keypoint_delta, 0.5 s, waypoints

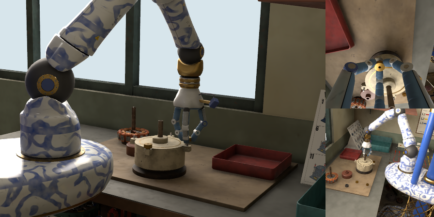R 82 345 1376, 0 100 0, -95 0 -31, 19, tips 0 -18 146, 15 9 146, -15 8 146. Base. Camera 473, 1 19 98, 100 -3 0

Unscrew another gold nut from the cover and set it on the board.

R514493478488500486514500514t500510496i489492494m511492494 B500500500
